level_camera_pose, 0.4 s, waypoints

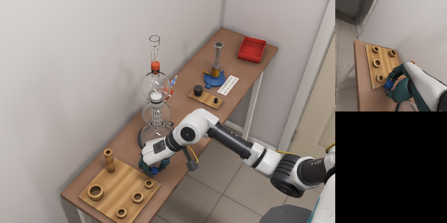R -42 1027 689, -6 99 13, -98 -3 -19, 16, tips 15 31 124, 24 61 125, 6 61 125, -10 42 56, -22 41 51. Base. Camera 1872, 0 74 68, 100 0 0
R490757422494599513402497481016t500500500i500500500m500500500r500500500l500500500 B500500500

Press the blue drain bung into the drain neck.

R496758430482584552405499469001t502515495i498492498m499494497r501500500l501499501 B500500501
